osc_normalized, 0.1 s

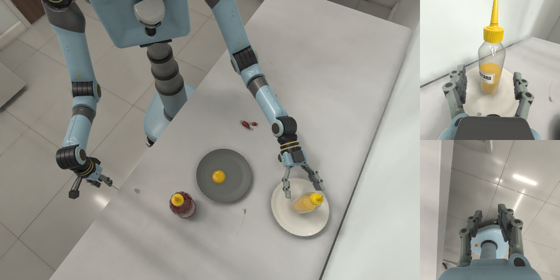R 551 -319 715, 13 0 -99, -41 -91 -6, 35. L 786 384 847, 97 1 -23, 1 -100 1, 90. Camera 857 77 1612, -40 6 -92, 22 97 -3

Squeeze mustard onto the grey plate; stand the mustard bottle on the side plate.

[0.000, 0.000, 0.000, 0.000, 0.000, 0.000, 0.34, -0.067, -0.007, 0.013, 0.000, 0.000, 0.000, -0.74]
